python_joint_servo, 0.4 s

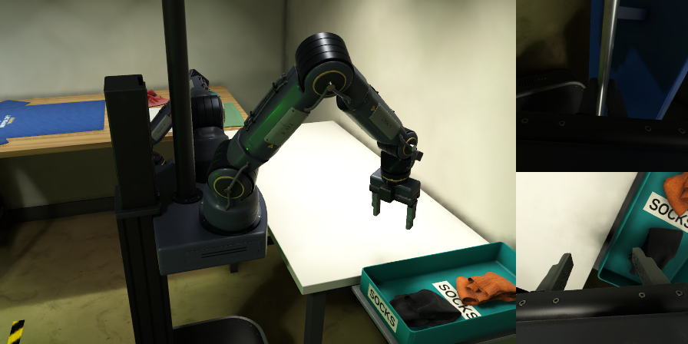R joints 25 25 20 110 -35 40 -13, 454 -268 962, 15 8 -98, 50 -87 1, 81. L joints 86 70 -43 94 88 77 -90, -1 514 703, 57 -8 -82, 82 0 57, 12. Torso joints 565. Base. Camera -147 -1109 1568, 25 86 -44, 96 -28 1
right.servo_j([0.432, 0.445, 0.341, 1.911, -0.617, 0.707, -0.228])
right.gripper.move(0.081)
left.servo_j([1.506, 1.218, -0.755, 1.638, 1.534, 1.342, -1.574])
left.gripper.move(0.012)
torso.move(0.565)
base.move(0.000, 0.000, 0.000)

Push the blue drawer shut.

left.servo_j([1.399, 1.179, -0.711, 1.710, 1.581, 1.271, -1.548])
left.gripper.move(0.000)
